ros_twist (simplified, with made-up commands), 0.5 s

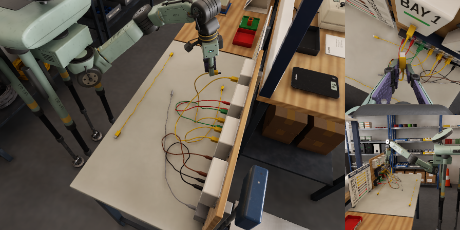R 774 109 1113, 18 10 -98, 45 -89 0, 16. Base. Camera 882 -548 1664, -23 56 -79, 92 38 0

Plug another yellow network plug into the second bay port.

twist: {linear: {x: 0.038, y: -0.208, z: -0.015}, angular: {x: 0.00, y: -0.01, z: -0.50}}
gripper: {position: 0.000}
cmd_vel: {linear: {x: 0.000, y: 0.000}, angular: {z: 0.000}}
